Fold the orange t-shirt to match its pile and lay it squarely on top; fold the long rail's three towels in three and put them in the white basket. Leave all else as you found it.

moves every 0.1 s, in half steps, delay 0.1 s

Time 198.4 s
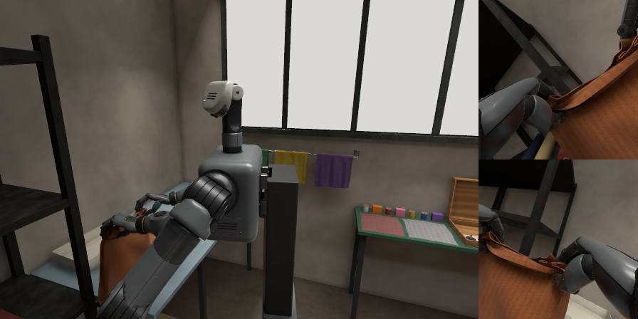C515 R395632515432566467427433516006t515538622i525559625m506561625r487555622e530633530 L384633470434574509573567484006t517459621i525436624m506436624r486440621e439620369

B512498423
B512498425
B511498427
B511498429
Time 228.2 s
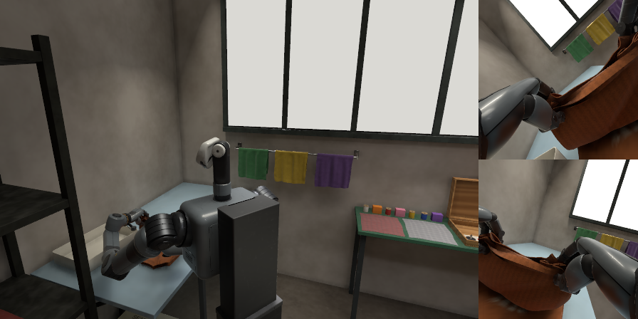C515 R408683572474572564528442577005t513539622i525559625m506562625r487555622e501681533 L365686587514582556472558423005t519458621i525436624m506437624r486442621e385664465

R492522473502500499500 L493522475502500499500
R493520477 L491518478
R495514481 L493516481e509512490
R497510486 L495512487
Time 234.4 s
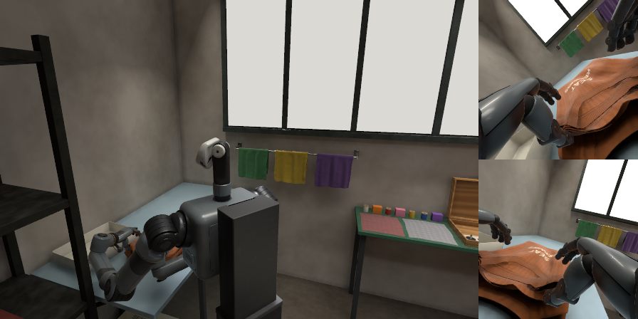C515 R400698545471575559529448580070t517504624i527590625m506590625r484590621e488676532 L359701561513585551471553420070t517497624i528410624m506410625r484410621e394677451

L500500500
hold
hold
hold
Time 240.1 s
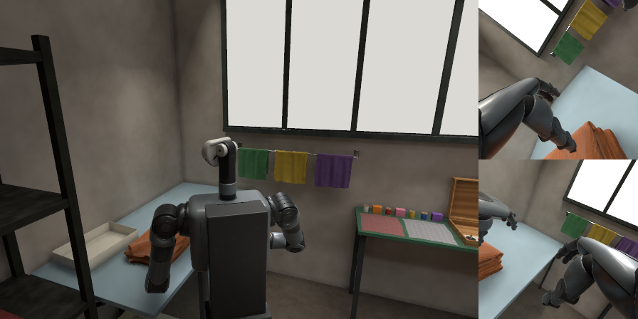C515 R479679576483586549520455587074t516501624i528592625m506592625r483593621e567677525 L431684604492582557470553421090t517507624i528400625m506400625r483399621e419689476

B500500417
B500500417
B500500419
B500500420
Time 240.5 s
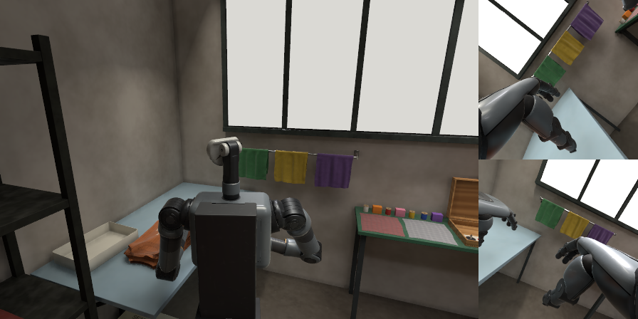C515 R508679576495586551541455579074t516501624i528592625m506592625r483593621e581677505 L469684615507582557451553431090t517507624i528400625m506400625r483399621e425689495

B500500422
B500500425
B500500429
B500500433
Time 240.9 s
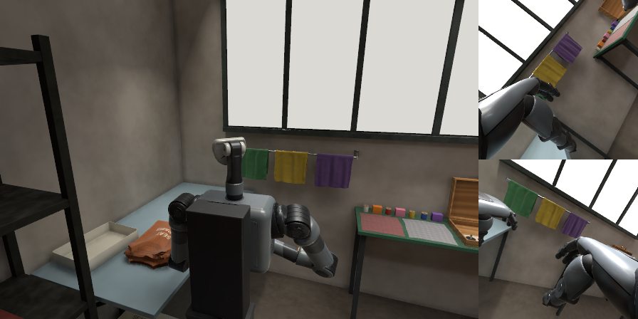C515 R535679569508586551559455567074t516501624i528592625m506592625r483593621e589677483 L506684616520582554436553444090t517507624i528400625m506400625r483399621e435689510

B500500438
B500500444
L498500501 B500500451
B500500458
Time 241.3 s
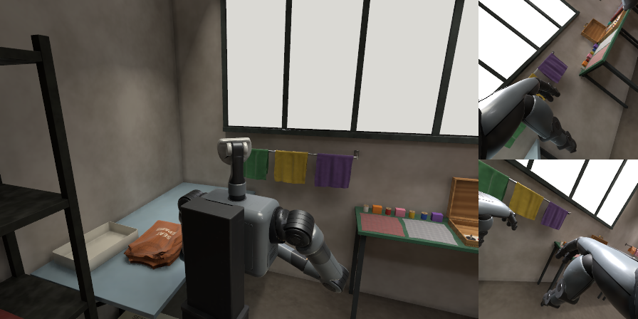C515 R557679558518586548572455553074t516501624i528592625m506592625r483593621e591677460 L539684610531582549425553459090t517507624i528400625m506400625r483399621e448689522

B500500465
B500500472
R498500501 L497500499 B500500480
B500500488
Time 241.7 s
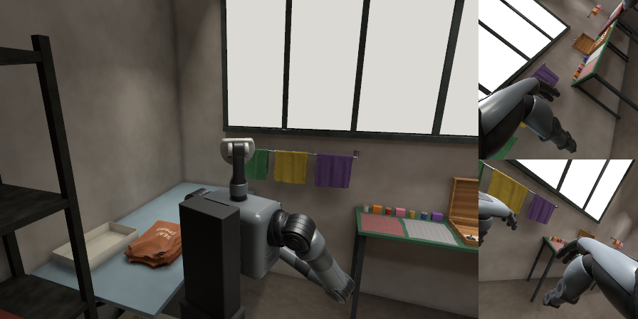C515 R565679551523586546576455546074t516501624i528592625m506592625r483593621e591677453 L552684605536582546422553466090t517507624i528400625m506400625r483399621e452689525

L496500501
R499498503 B505500500
B513500501
B521500501
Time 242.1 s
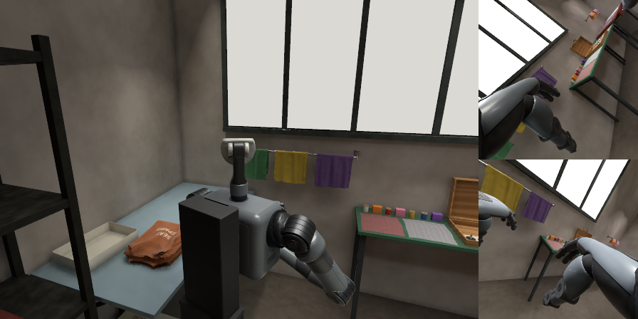C515 R567679550524586546577454545074t516501624i528592625m506592625r483593621e591678451 L555684604537581545421553468090t517507624i528400625m506400625r483399621e454689527

B528500500
B536500500
L501500502 B543500499
B550500499
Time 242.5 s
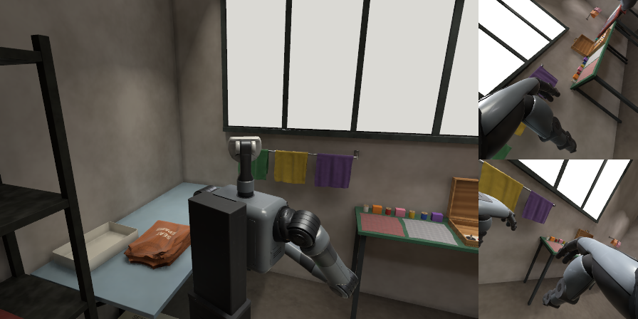C515 R575679560524586546577455545074t516501624i528592625m506592625r483593621e598678461 L562684614537581545421553468090t517507624i528400625m506400625r483399621e461689536

B555500499
B560500500
B563500500
B567500499
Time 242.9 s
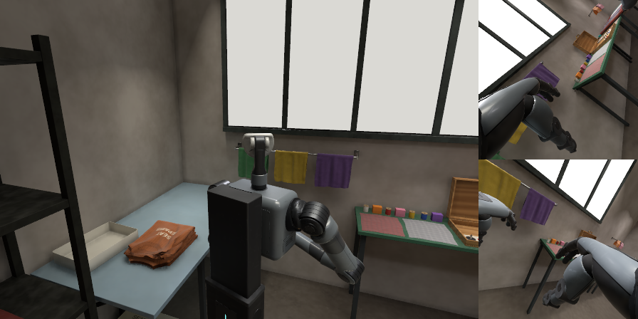C515 R589679579524586546577455544074t516501624i528592625m506592625r483593621e613678480 L577684633537582545421553468090t517507624i528400625m506400625r483399621e476689555

B569500499
B569500499
B570500499
R499500498 B569500499
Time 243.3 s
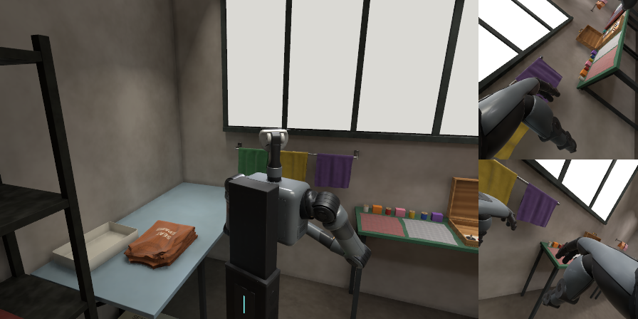C515 R608679603524586546577455544074t516501624i528592625m506592625r483593621e631677504 L596684657537582545421553468090t517507624i528400625m506400625r483399621e494689580

B567500499
B564500499
B559500499
B555500500
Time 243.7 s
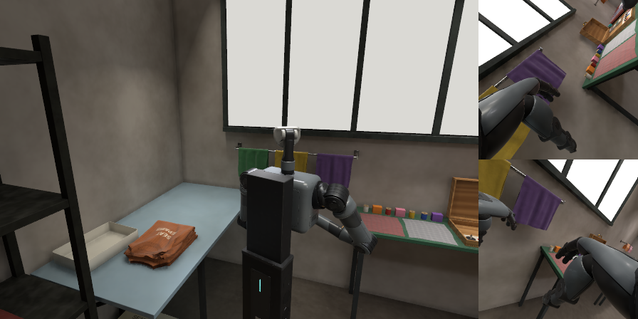C515 R626679627524586545577455544074t516501624i528592625m506592625r483593621e649678527 L614684681537582544421553469090t517507624i528400625m506400625r483399621e512689604

B549500500
B543500500
B537500499
B529500499
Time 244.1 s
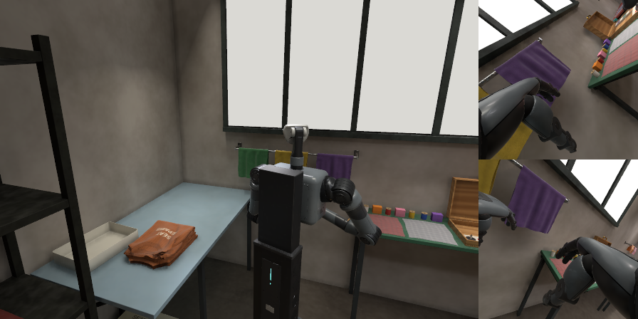C515 R640679645524586545578455544074t516501624i528592625m506592625r483593621e662678545 L628684699537582544421553469090t517507624i528400625m506400625r483399621e526689621

B521500500
B513500500
hold
hold
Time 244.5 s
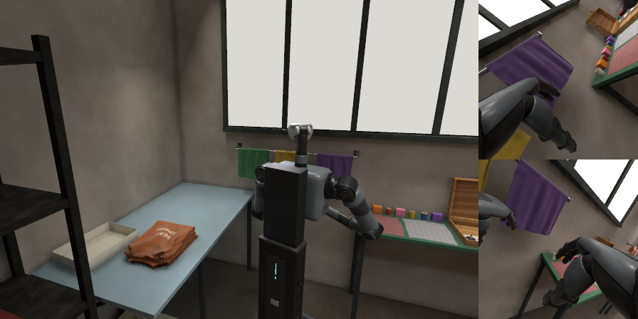C515 R646679652524586545578455544074t516501624i528592625m506592625r483593621e668678553 L634685707537582544421553469090t517507624i528400625m506400625r483399621e532689629

hold
hold
hold
R503500501502500495500 L500500500502502495500
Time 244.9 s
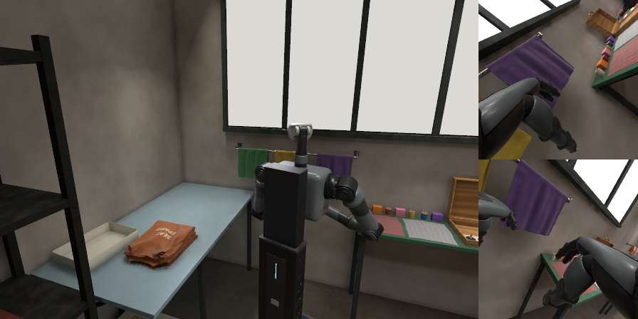C515 R645679652524586546578455544074t516501624i528592625m506592625r483593621e668678553 L634684706537581544421553469090t517507624i528400625m506400625r483399621e532689629

R503496501506498489500t500499500m500501500 L499496496505502490500t500499500r500501500
R503494501511498485500 L495492493509502484500i500501500
R504494500514498482500 L496490491511504479500
R507494502517498476500 L497490493512506476500m500501500
